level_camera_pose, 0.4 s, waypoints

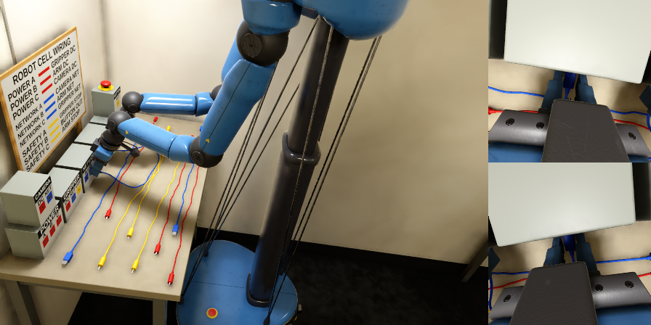R -385 832 1152, -40 92 2, 5 1 100, 21. L -392 831 1009, -41 91 2, 5 0 100, 23. Base. Camera 1711, 9 58 81, 99 -15 0
R404708538460592502505501600021 L402708502459591502505500600023 B500500500

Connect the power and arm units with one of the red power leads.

R404706538459591502506501600030 L403706502459591502504500600030
